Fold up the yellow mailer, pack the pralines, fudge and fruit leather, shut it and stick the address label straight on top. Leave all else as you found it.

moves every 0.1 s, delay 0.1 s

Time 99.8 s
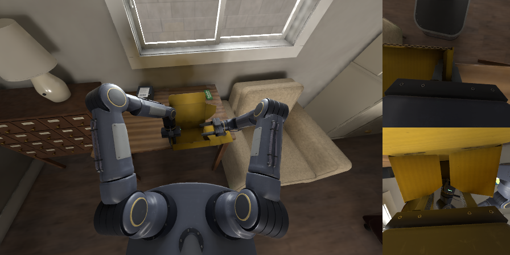C554 R518665363402514486514500401060e579589332 L475682344505594466401501487011e438569324 E500554

hold
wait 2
L500508496496499500507
L500510496
L501513496
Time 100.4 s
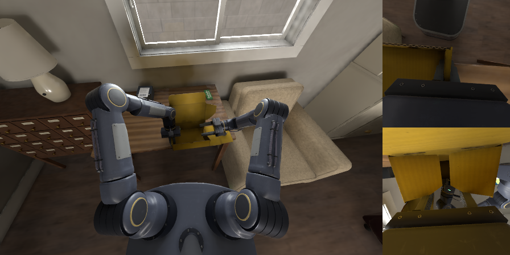C554 R518665363402514486514500401060e579589332 L475682344505594466401500486009e438569324 E500554

L501515496
hold
L500512496
L499506495
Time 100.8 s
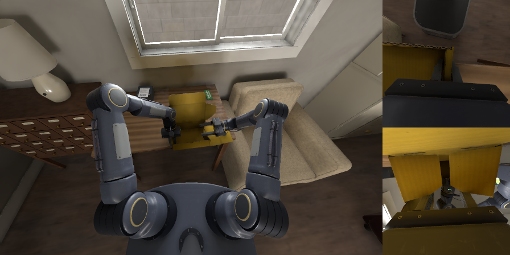C554 R518665363402514486514500401060e579590332 L475683345505595468401500485016e439569324 E500554

L500500494
L500497494
L501495495
hold
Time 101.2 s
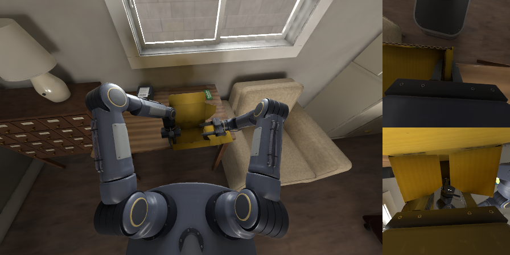C554 R518665363402513486514500401059e579589331 L475681344505593465401499485016e438569323 E500554

L501498498
hold
hold
hold
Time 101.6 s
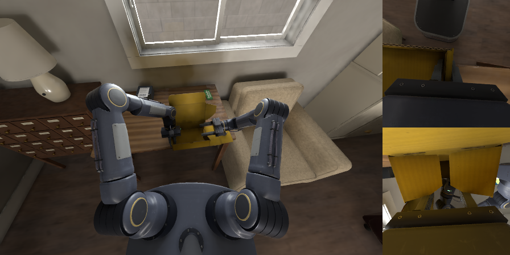C554 R518665363402514486514500401059e579589331 L475681343505593462401499485016e438569323 E500554

hold
L500501500
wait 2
L499500499
hold
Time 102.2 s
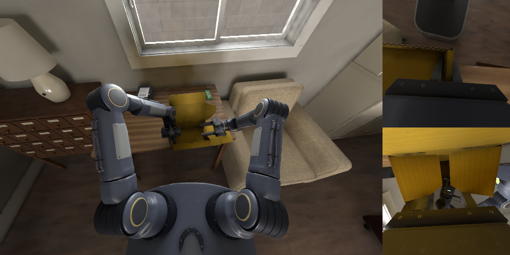C554 R518665363402514486514500401059e579589331 L475681343505593462401499485016e438569324 E500554

hold
R520495497505501499488 L500500499500500500484
R540485497513502499500
R547486495522504499500
R543492492528505498500
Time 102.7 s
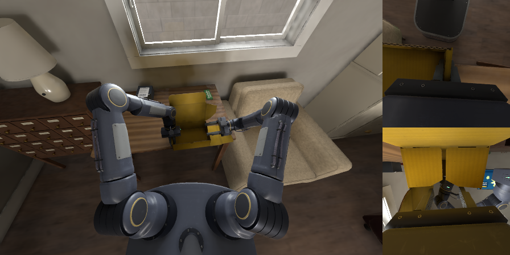C554 R531661362402517492511518402047e587583326 L475681343505593463401499485009e438569323 E500554

R541497490531505498500
R539498490531505498500e525491482
R539499489532505497500
R536501487531505497500
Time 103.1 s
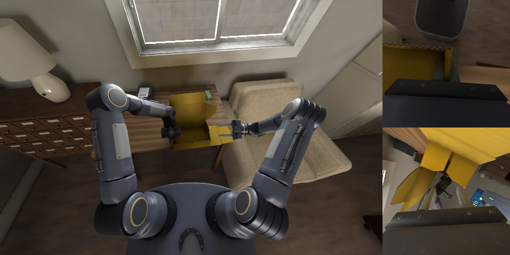C554 R548660358402520509505560420047e599579318 L475681343505593463401500485009e438569323 E500554

R534505483531506495500
R531509480531507494500
R526512477530508493500
R524515475530508492500
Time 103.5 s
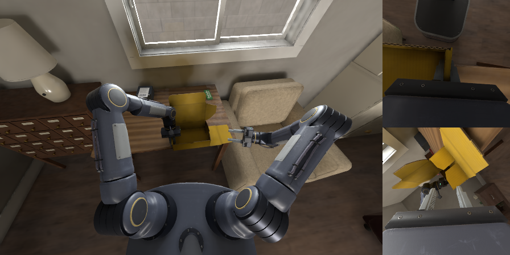C554 R562664350406518528504589454047e611579308 L475681343505593463401500485009e438569324 E500554

R522519474529508491500
R520525476528508491500e525526483
R512538487520507494500
R504551498512504498500
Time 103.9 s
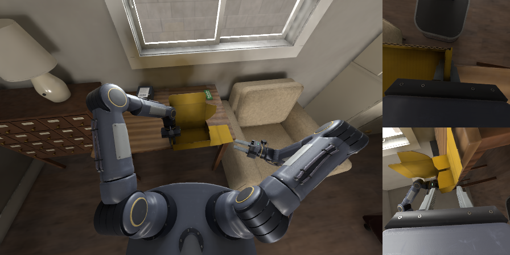C554 R570676342412514546510599490047e621590301 L475681343505593463401500485009e438569324 E500554

R498556505505503500500
R495553510502502501500
R492534519
R489511526500501500500
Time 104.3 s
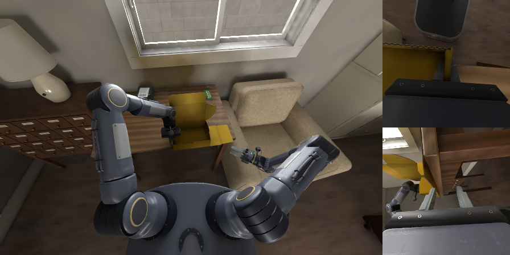C554 R569696346413510548509599495047e622613304 L475681343505593463401500485009e438569324 E500554

R491488522
R495473511e494474507
R494461503500498499500e495462503
R489454500500494500500e493458502
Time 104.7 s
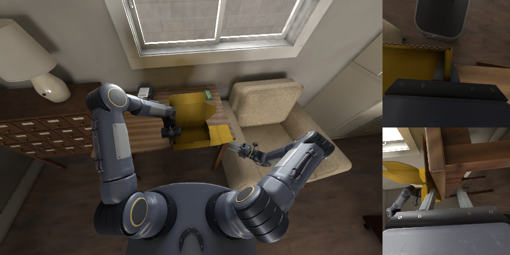C554 R566687353413511548509599495047e620604307 L475681343505593463401500485009e438569323 E500554

R481451498500488499500e486456506
R473451498499481498500
R466459498499475497500
R461466498499471496500
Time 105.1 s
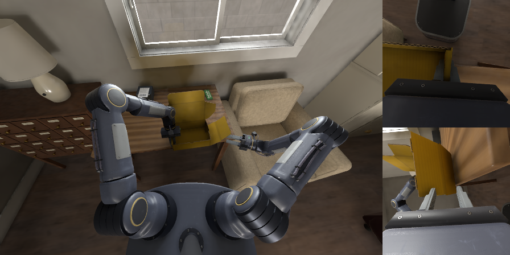C554 R555668352404514524514599497047e611586311 L475681343506593463401501485009e437570324 E500554

R457475498500472494500 L499500499500501501500
R455482499500476491500
R459491499500484484500
R465498498502490476500
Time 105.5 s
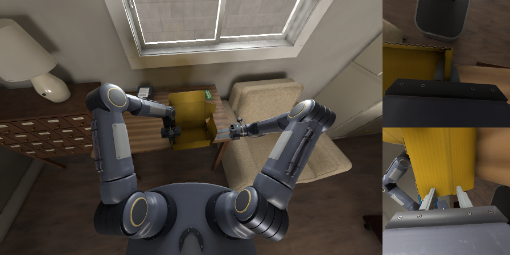C554 R537660351405529490529596503047e596575317 L475681343505593463401500485009e438569323 E500554

R474504498503495468500
R482509499504498462500
R488512500504500460500e440457488
R491514499502500459500
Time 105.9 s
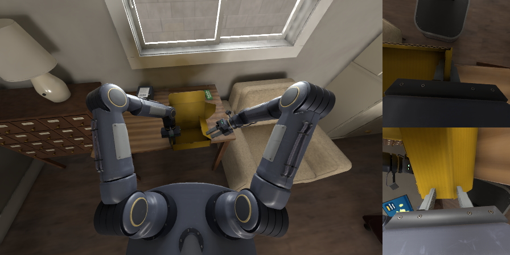C554 R529663351432573488572569510048e575556314 L475681343505593463401499485009e438569324 E500554

R494515499499498459500
R497516500496497461500
R498522500491496464500
R501526499487495468500
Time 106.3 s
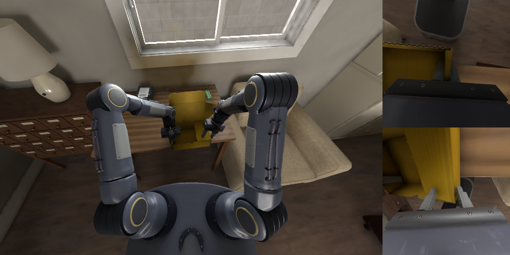C554 R527670351482597482597520512047e543552312 L475681343505593463401500485009e438569324 E500554

R507528499485496478500
R513527499486498488500
R515524499491500495500
R512520499495500498500
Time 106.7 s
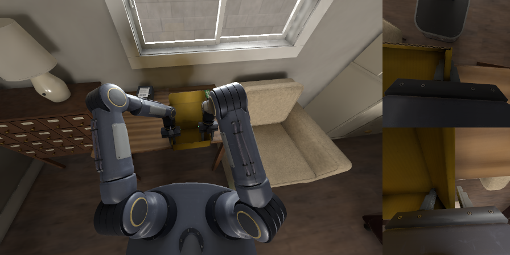C554 R531680351505593465599500515048e530566320 L475681343506593463401500485009e438569323 E500554

R507511499
R505506499
hold
hold
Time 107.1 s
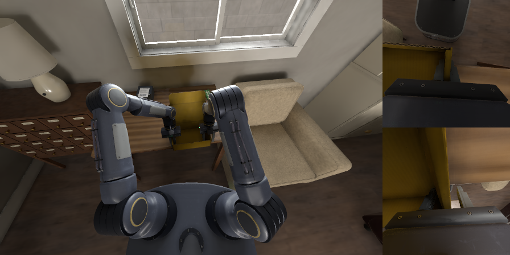C554 R532682352505593465599501515048e531568322 L476681343506593463401500485009e438569324 E500554

R504504498498501499460
R504504498498501499460
R504504498498501499460
R505504498498500499460
R507505497497500499469
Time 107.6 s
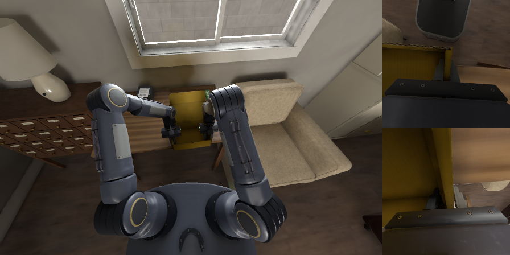C554 R531682352504594465599501515024e531567322 L476681344506593463401500485009e439569324 E500554

R507506497497500498500
hold
L498500499
hold
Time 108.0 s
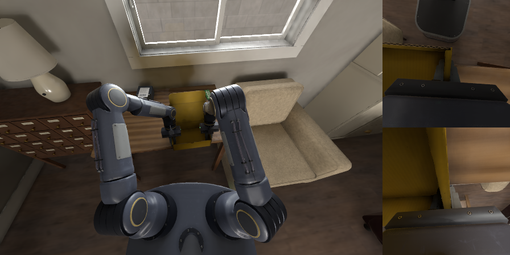C554 R532682353504594465599501516013e531567322 L476681344506593463401500485009e438569324 E500554

hold
hold
hold
R500508496497502499507
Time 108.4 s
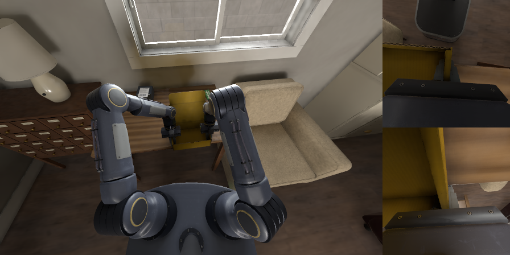C554 R532682353506594465599500516009e531567321 L476681344506593463401500485009e438570324 E500554

R500510496
R500512496
R500514496
hold
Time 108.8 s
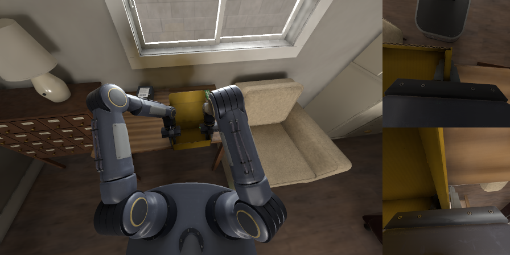C554 R532683353505594467599500515016e531568322 L476681344506593463401500485009e438570324 E500554

R501509495
R501504494
R501499494e497508504
R501495494e497505502
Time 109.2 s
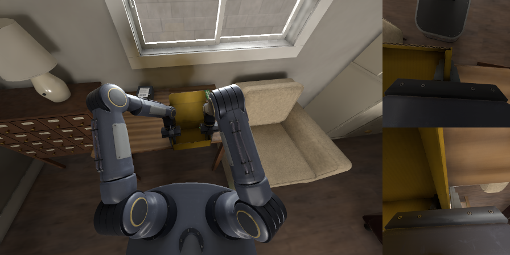C554 R532682353505594467599500515016e530567321 L476681343506593463401500485009e438569324 E500554

R500494495
R500495497
hold
hold
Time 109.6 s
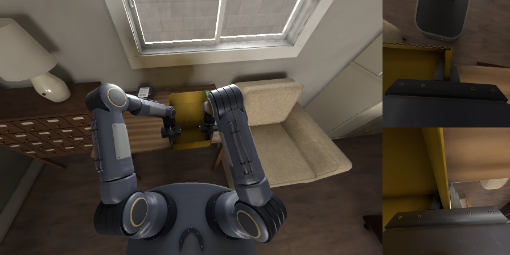C554 R532680352506593463599500514016e530567321 L475681343506593463401500485009e438569323 E500554

hold
hold
R500500499500500500484
hold
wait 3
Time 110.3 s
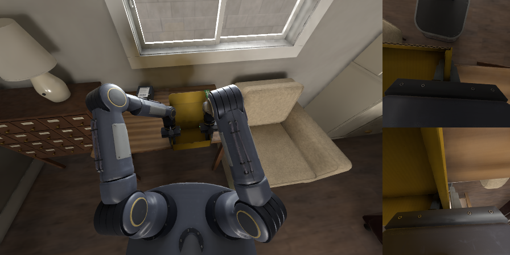C554 R532680351506593463599500514012e530567321 L475681343506593463401500485009e438569323 E500554

hold
R500499500
R499498501 L500499501
R499497505 L499497505
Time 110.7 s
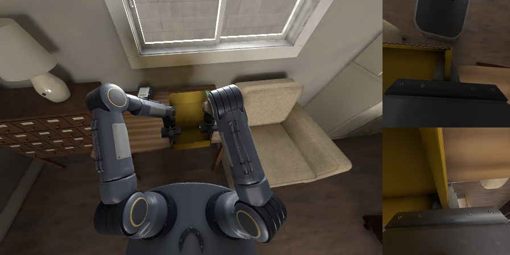C554 R532680352506593463599500515009e530567321 L475681343505593463401500485009e438569323 E500554

R498497516 L498497516
R497498527 L497498527
R496499534 L496499533
R495499534 L496499533
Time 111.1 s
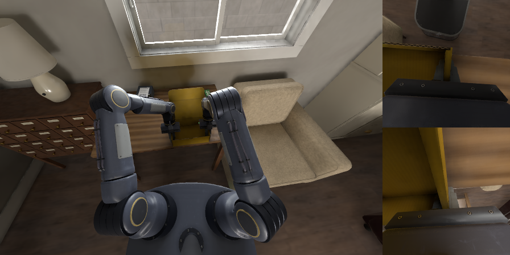C554 R531679362506592462599500515009e531574325 L474680354506592462401500485009e439574326 E500554

R496499529 L496500529
R497500524 L497500524
R498500514 L499500514
hold
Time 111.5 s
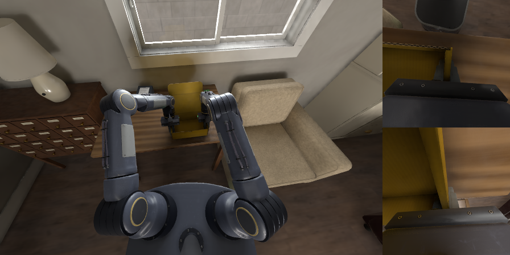C554 R529680372506592462599500515009e532582329 L472680364506592462401500485009e441579329 E500554

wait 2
L500500499
hold
R500500499500500500521 L500500499500500500521
hold
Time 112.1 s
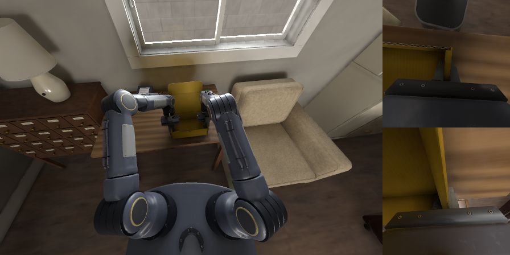C554 R529680373506593463599500515009e531582329 L472680364506593462401500485009e441580329 E500554

hold
hold
hold
hold
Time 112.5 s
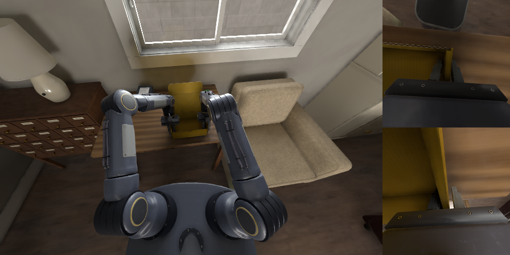C554 R529680373506593463599500515030e532582329 L472680364506592462401500485030e441580329 E500554

hold
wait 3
R500480499 L501481499500500500540e496492496
R500460499 L501462499500500500540
R501451499501501501500 L500454499501500500540
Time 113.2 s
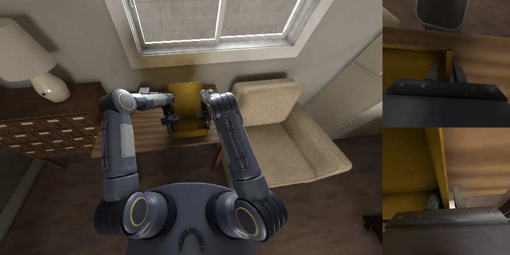C554 R529672372506593463599500515030e532577327 L472673364506593463401500485030e440576327 E500554

R504453497499505502500 L496457498501502500540
R512460492497517505500e518479493 L480468496503508499540
R519469486495529509500e529479494 L461481494505515498540
R523476483494535511500 L449492492507520497527
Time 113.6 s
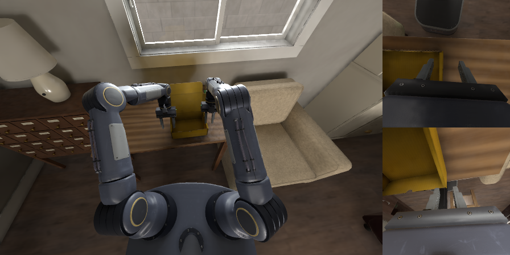C554 R533655370490591460599507491030e540566323 L464659363503594466400502497070e434565320 E500554

R525478483493537512500 L445497492508522497500
R525480483493537512500 L445500491508522497500
R525481483493538512500 L444501491509522497500
R524481482494537512500 L445500492509521497500
